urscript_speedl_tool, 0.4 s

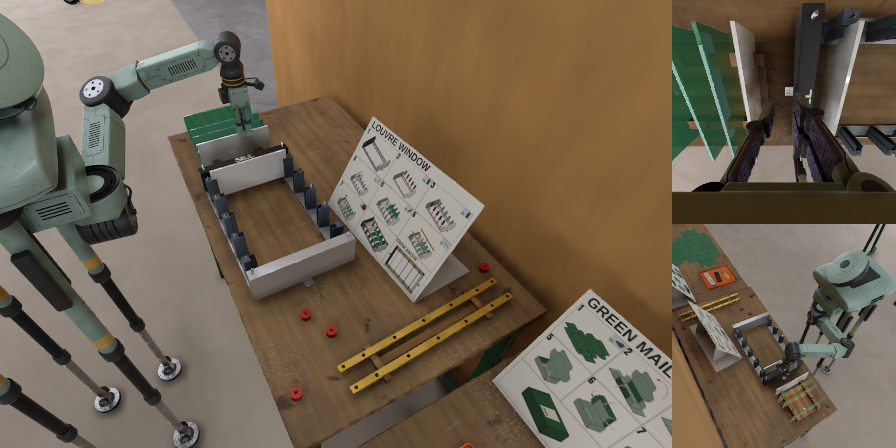R -287 704 1081, 0 100 -1, 46 -1 -89, 24. Base. Camera 871, 0 72 69, 100 0 0

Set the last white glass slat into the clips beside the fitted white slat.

speedl(in_tool([0.030, -0.138, 0.018, 0.00, 0.00, 0.00]), a=5)
rq_move(204)
set_base([0.000, 0.000, 0.000])
